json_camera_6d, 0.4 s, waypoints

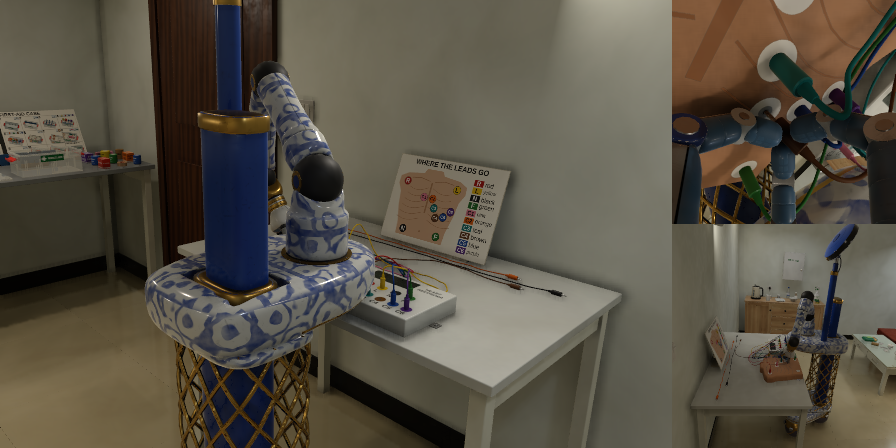R -98 89 1659, 45 89 -10, 66 -40 -63, 9, tips 0 -11 130, 12 7 133, -12 6 133. Base. Camera 614, 3 -96 -28
{"arm": {"position": [-0.098, 0.089, 1.659], "rotation": [0.603, -0.217, 0.768, 0.660, -0.405, -0.632], "gripper": 0.009, "thumb": [0.000, -0.011, 0.130], "index": [0.012, 0.007, 0.133], "middle": [-0.012, 0.006, 0.133]}, "base": [0.000, 0.000, 0.000]}

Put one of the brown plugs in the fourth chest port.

{"arm": {"position": [-0.106, 0.089, 1.666], "rotation": [0.604, -0.211, 0.769, 0.731, -0.239, -0.640], "gripper": 0.000, "thumb": [0.000, -0.004, 0.127], "index": [-0.001, 0.000, 0.123], "middle": [0.001, -0.001, 0.123]}, "base": [0.000, 0.000, 0.000]}
